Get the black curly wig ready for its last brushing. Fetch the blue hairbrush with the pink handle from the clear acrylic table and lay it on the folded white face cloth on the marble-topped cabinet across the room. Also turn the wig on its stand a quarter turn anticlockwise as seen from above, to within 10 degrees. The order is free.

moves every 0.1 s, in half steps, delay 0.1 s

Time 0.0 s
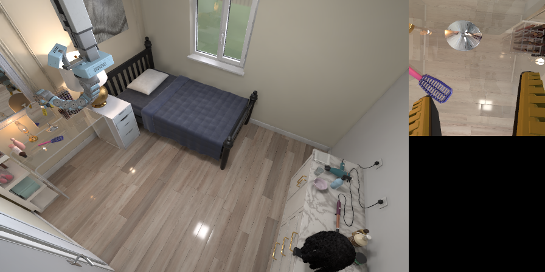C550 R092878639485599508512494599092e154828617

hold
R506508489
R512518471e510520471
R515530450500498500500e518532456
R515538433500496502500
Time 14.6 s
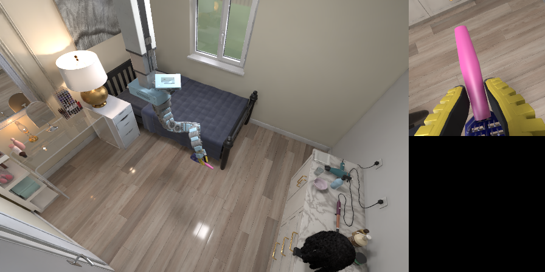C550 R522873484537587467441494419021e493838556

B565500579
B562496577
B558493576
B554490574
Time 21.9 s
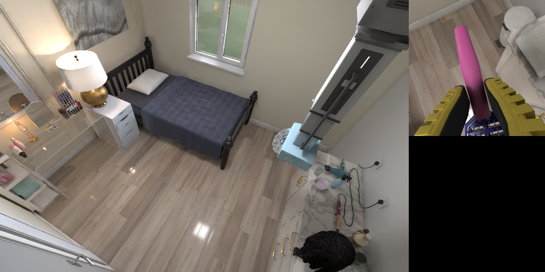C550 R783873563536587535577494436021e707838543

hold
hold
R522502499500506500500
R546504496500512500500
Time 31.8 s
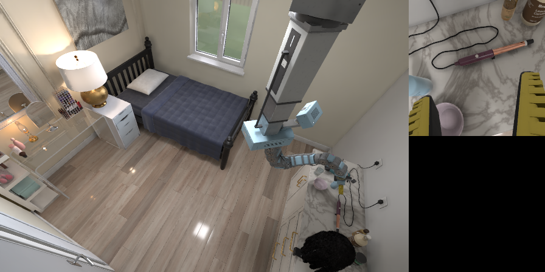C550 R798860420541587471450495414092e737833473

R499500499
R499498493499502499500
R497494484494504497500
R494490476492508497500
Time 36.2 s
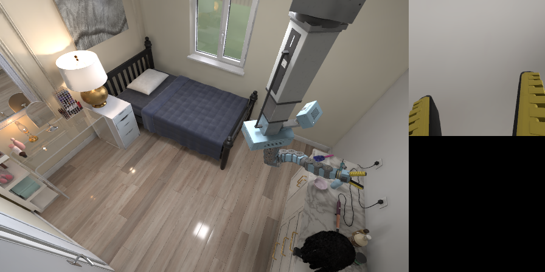C550 R785787399572457446476411539092e721842481

hold
R504504499498500504500
R509510498495502510500
R510516496492504515500
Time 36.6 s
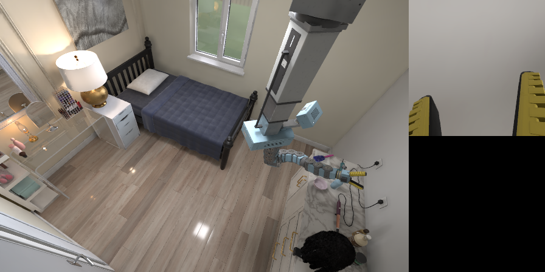C550 R785787399573457446477411540092e721842481

R513522494490506522500e503510489
R518530490487506528500e507506483
R516538482487508533500e502506485
R511548476487512539500e505504485
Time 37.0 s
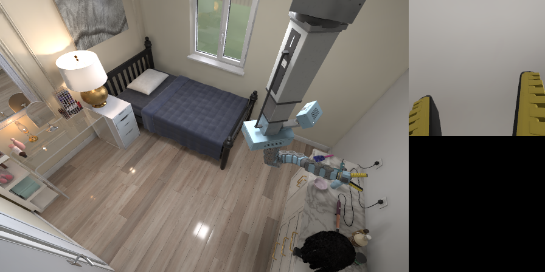C550 R788792397577465446494412548092e722844479

R507556469485514543500
R501566459486514547500
R488570451489518550500
R473572443490522552500
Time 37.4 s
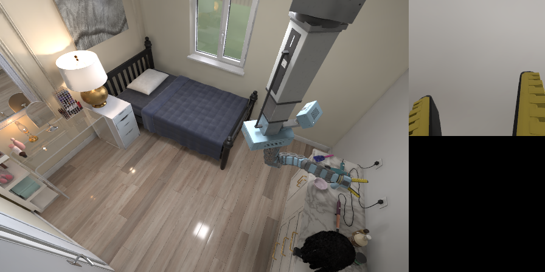C550 R790805390579484441526421556092e723846474

R458576436494524554500
R441574429496528552500e505498476
R427568428499530552500e505496476
R414560432502532550500e507496475
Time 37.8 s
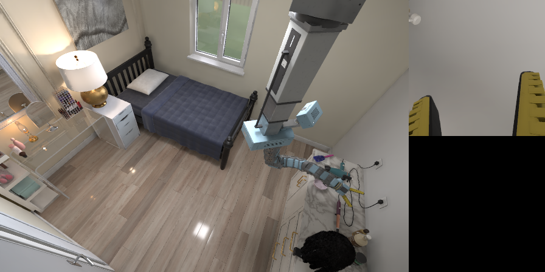C550 R779823374565513425568447550092e723847467

R403552434502534547500e505498476
R395540441502534541500e503500476
R393530451504534537500e504500475
R394522461504534534500e505500476
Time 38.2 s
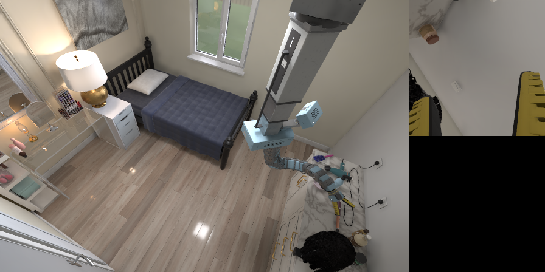C550 R760833362541530414590471532092e724847463

R401512471504532529500e504500478
R410508478506528524500e502498479
R426504483505524520500e504498483
R442502490502520514500e504500486
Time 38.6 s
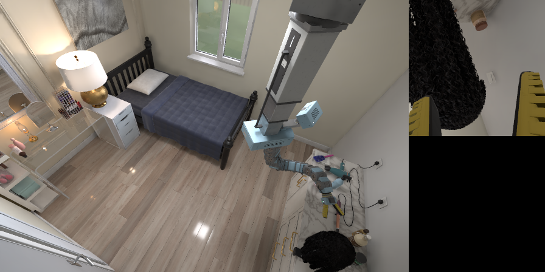C550 R737837355512539409599492509092e724847459

R459502497502514509500e500502492
R477500499503508506500e502500493
R492500500e502500496
hold
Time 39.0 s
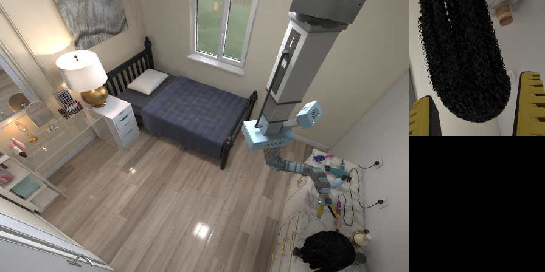C550 R727838353499541409600500499092e724847457

hold
hold
hold
R500504500
R500514500e499514501
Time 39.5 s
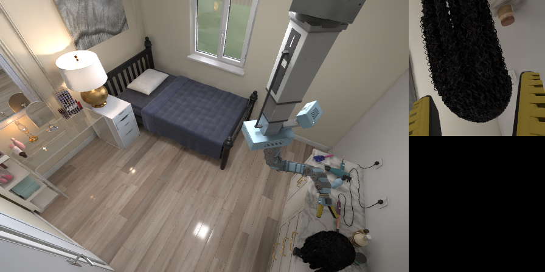C550 R727838353498541409600500498092e724848456

R500524500e501524501
R500530500e503532500
R500538500e500540500
R500548500e497546503
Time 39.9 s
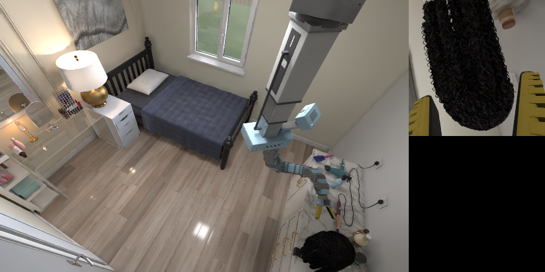C550 R727845353498541409600500498092e724855456

R500552500e496550504
R500548500e497548503
R500542500e500542500
R500540500e500540500
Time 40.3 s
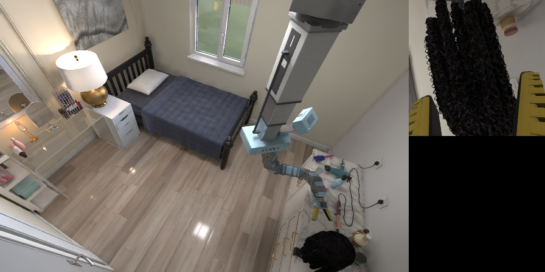C550 R727855353499541409600500498092e724863457

R500540500e500540500
R500542500e500542500
R500542500e500542500
R500538500e500540500
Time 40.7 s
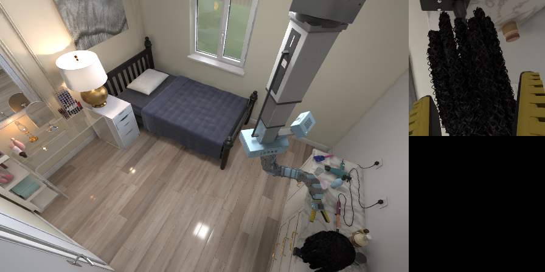C550 R727864353499541409600500498092e724872457

R500540500e500540500
R501542499e499542501
R500538500e500538500
R500534500e501534501
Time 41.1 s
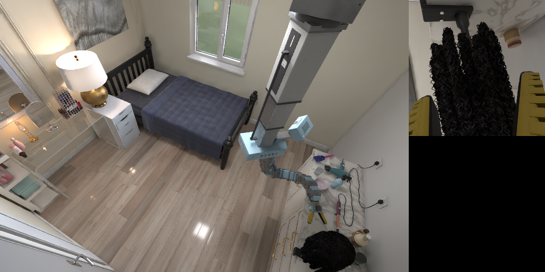C550 R727874353498541409600500498092e724884457

R500536500e501538501
R500542500e500542500
R500540500e500540500
R500538500e500538500
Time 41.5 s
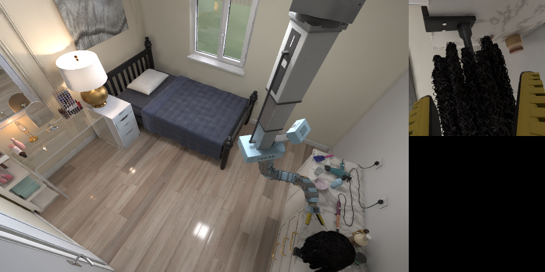C550 R727882353499541409600500498092e724890457

R500540500e499540501
R500538500e499540501
R500536500e500536500
R500532500e503534500
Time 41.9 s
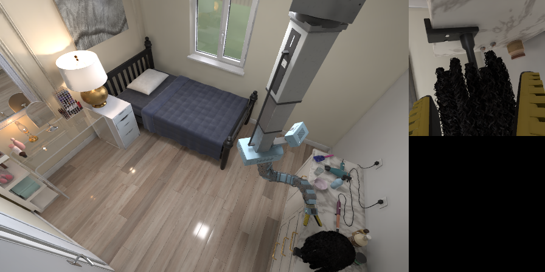C550 R727892353499541409600500498092e724901457

R500526500e504530499
R500516500e503520500
hold
hold
